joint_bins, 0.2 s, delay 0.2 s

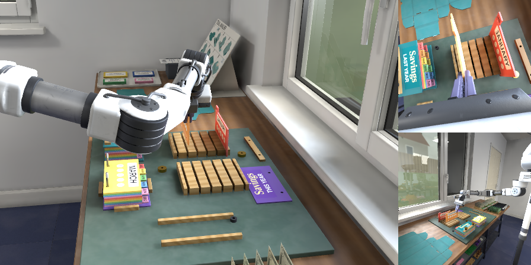R joints 21 75 -85 92 85 -67 -21, 736 342 139, 1 50 -87, 100 -2 0, 3. Torso joints 671. Base. Camera 540 -859 627, 17 90 -40, 98 -18 2

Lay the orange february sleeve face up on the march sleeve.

143 125 136 134 151 109 125 0 128 128 128 128
